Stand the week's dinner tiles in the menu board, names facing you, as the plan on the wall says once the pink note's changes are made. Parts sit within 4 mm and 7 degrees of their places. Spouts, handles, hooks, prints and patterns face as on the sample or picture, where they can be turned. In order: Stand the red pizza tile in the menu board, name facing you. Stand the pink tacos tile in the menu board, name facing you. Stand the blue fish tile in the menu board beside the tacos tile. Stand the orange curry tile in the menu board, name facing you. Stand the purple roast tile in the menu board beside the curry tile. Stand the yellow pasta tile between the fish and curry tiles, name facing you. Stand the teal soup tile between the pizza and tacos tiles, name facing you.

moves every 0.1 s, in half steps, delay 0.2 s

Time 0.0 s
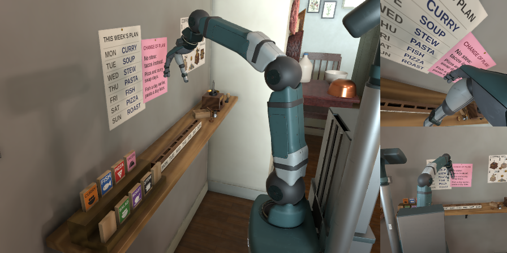C523 R487568528501600501432500574096t515488623i521606624m504606625e565548447

hold
B500500502
B500500507
B499500514
B499500522
B498500529
R499500498 B498500535
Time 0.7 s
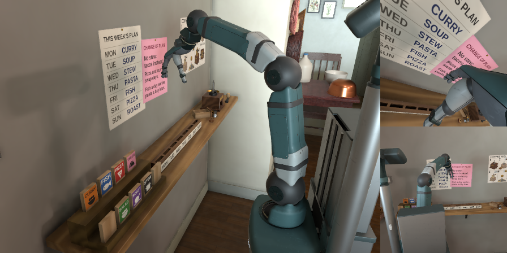C523 R484568524501600501430500571096t515488623i521606624m504606625e564548446

B498500541
B498500547
B497500553
R500500500 B497500559
B497500564
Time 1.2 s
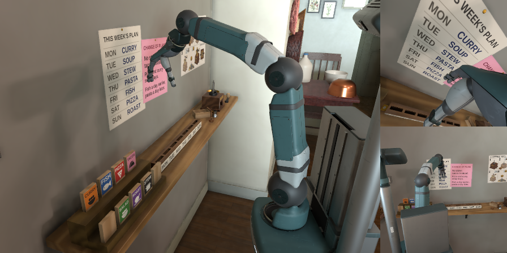C523 R470568503500600501418500557096t515488623i521606624m504606625e564547442

B496500568
R499500498 B496500572
B496500576
B496500578
B496500582
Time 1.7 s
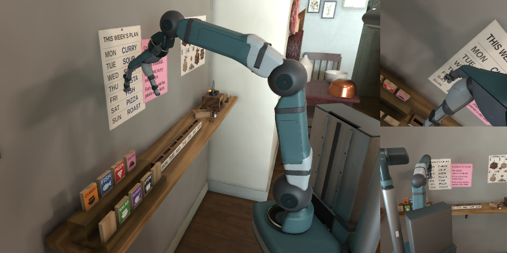C523 R458568469500600501406500533096t515488623i521606624m504606625e565547435

B496500584
B495500584
B495500586
B495500586
B496500585
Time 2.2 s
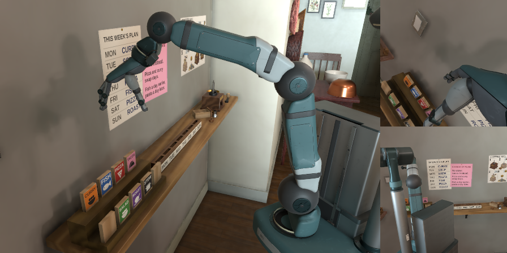C523 R456568431500600501400500505096t515488623i521606624m504606625e568547427

B496500584
B496500583
B495500580
B495500578
B496500574
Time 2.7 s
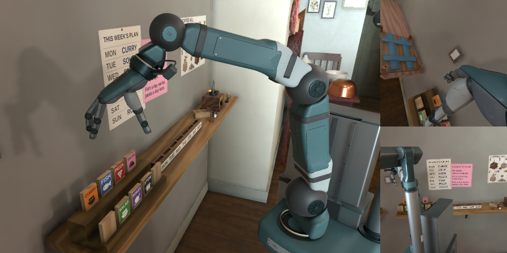C523 R465568390500600501403500474096t515488623i521606624m504606625e573547421

B496500571
B497500565
B497500561
B497500556
B497500550
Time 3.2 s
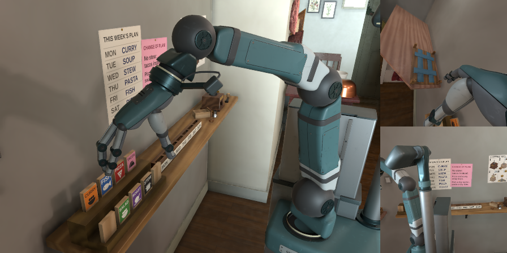C523 R484568357499600501414500449096t515488623i521606624m504606625e578547417

B497500543
R498500501 B498500537
B498500531
B499500524
B499500517
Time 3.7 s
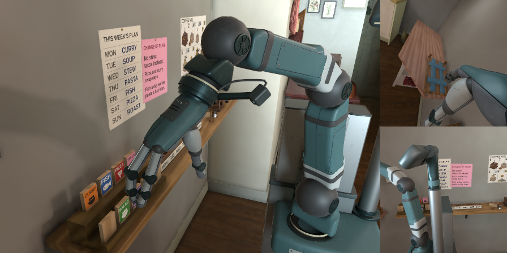C523 R497568343499600501422500437096t515488623i521606624m504606625e582547415

R498500501 B499500510
B498500503
B492500498
B480500495
B467500493
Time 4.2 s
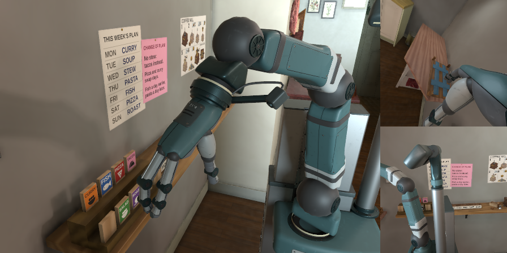C523 R499569343499600501424500436096t515488623i521606624m504606625e583548416

B456500492
B447500489
B441501487
B437501485
B436501486
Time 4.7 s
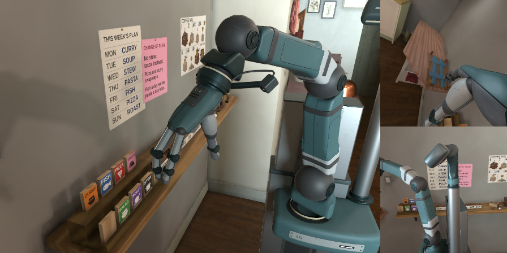C523 R502568369499600501421500438096t515488623i521606624m504606625e589548440

B436501487
B440501487
B446501489
B454500490
B465500493
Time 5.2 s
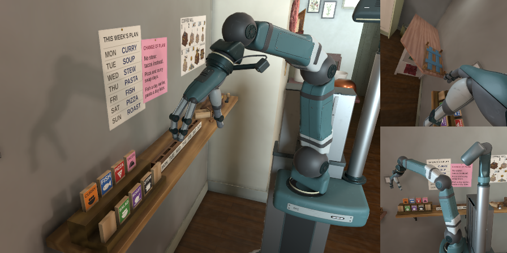C523 R509568409499600501418500443096t515488623i521606624m504606625e598547472

B477500494
B489500496
hold
hold
hold
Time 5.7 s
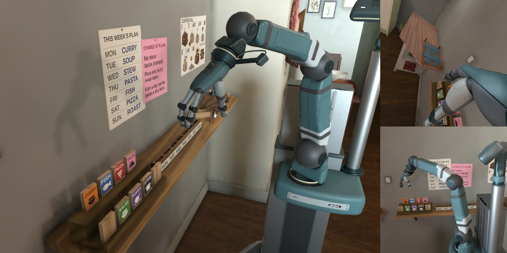C523 R511568418499600501417500444096t515488623i521606624m504606625e602547483

hold
hold
hold
R500498500
R500492500e500492500
R500482500e500480500
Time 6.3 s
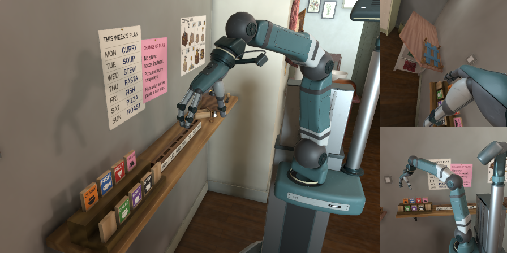C523 R510568418499600501417500444096t515488623i521606624m504606625e602548483

R500470500e500468500
R500460500e500462500
R500452500e497460499
R500450500e497460499
R500452500e497460499
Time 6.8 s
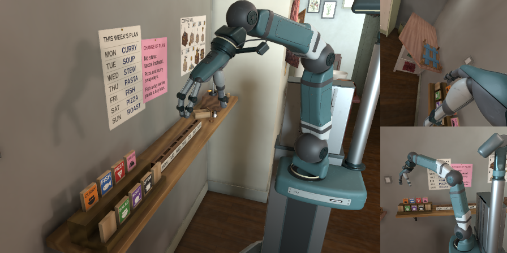C523 R510558418499600501417500444096t515488623i521606624m504606625e601539482

R500456500e500458500
R500460500e500458500
R500462500e501458502
R500460500e500458500
R500458500e500458500
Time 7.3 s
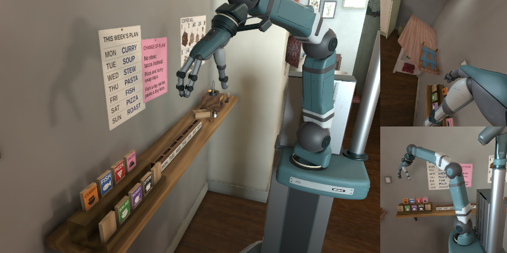C523 R510547418499600501417500444096t515488623i521606624m504606625e601528482

R500460500e500458500
R500460500e500458500
R500458500e500458500
R500458500e500458500
R500460500e500458500
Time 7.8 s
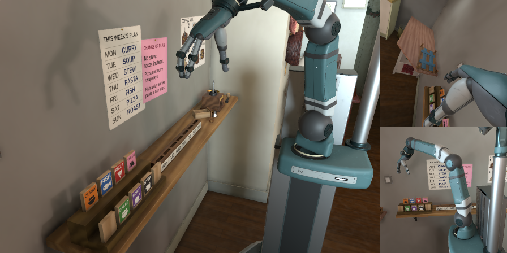C523 R510536418499600501417500444096t515488623i521606624m504606625e601517482

R500458500e500458500
R500456500e500458500
R500458500e500458500
R500460500e500458500
R500464500e503458501
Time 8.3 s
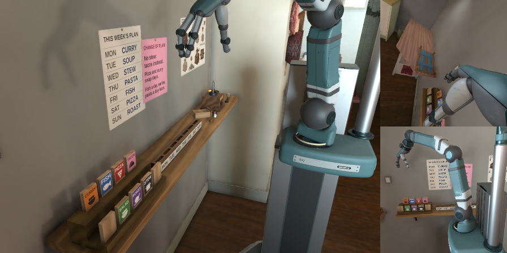C523 R510524418499600501417500444096t515488623i521606624m504606625e601506482

R500472500e505458502
R500482500e503472503
hold
R500498500
hold
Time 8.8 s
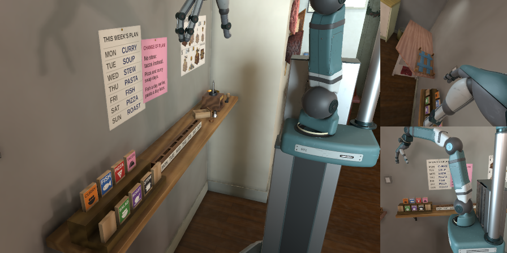C523 R510519418499600501417500444096t515488623i521606624m504606625e602497483

hold
R498498501t500501500i500499500m500499500
R487496506497506499500t500512501i500488501m500488500
R474496514495514498500t500511501i500487501
R456500520490522498500t500515501i500486501m500488500
R441506525488528497500t500512500i500488500m500488500
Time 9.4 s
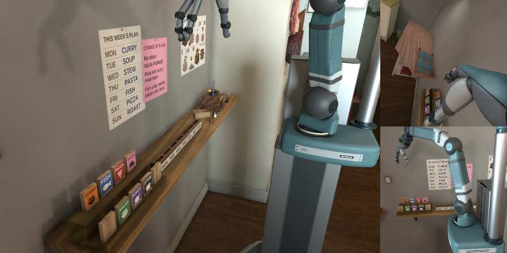C523 R509518419500600499415500447090t515494624i521599625m504600625e600498482

R432520529486530498500t500513500i500489500m500488500
R427534532486532498500t500513500i500490500m500488500
R425550533486532498500t500512500i500489500m500488500
R426562534486530498500t500510500i500488500m500488500
R428572535487528500500t500509500i500488500m500488500
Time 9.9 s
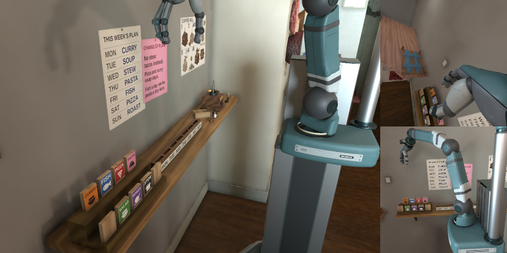C523 R492523425501599487404497471053t515513624i521581626m504582625e593499481

R434578535487526500500t500509500i500494500m500488500
R440582532487524500500t500509500i500494500m500495500
R442586531489522501500t500503500i500496500m500495500
R444588532489520501500t500501500i500498500m500499500
R448588531489520501500t500503499i500496499m500497499
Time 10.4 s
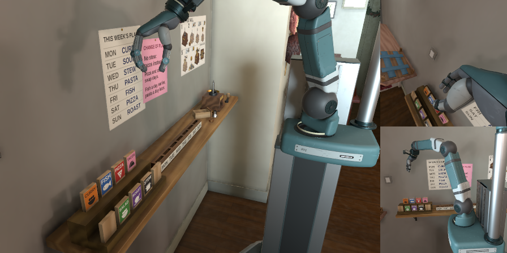C523 R474544432498597475400497496026t515527625i521568626m504567626e586502481

R452588531489518501500t500500499i500499500m500499500
R454592530491518500500t500504499i500497499m500498499
R456592529491516500500t500507499i500495499m500498500
R458592528492516502500m500498499
R459594530492516502500i500497499
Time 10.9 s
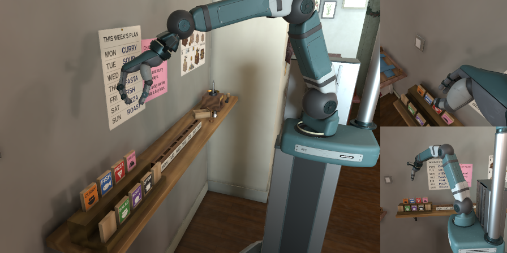C523 R461568439493594467401498514020t515529624i521564625m504564625e576506480

R459594530492516502500t500496501i500504501m500502500
R461594529492514502500i500505501m500502501
R465594529494514501500m500502501
R467590528494512501500
R470580525494512501500
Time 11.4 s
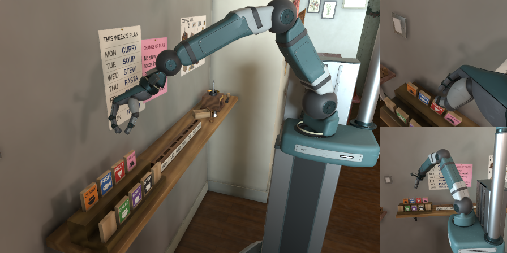C523 R450593446488591461404499527018t515531624i521564625m504564625e563514480

R476562520494510501500
R486540513
R494518507
hold
R499500503
